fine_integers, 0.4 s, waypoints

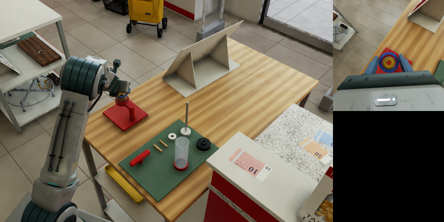R 701 125 152, 62 12 -77, 19 -98 0, 57. Camera -179 -423 1044, 66 25 -71, 36 -93 0
70066,12478,15217,-28870,-2843,-10291,5724

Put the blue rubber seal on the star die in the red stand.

69990,12470,13340,-28935,-2857,-10173,4741
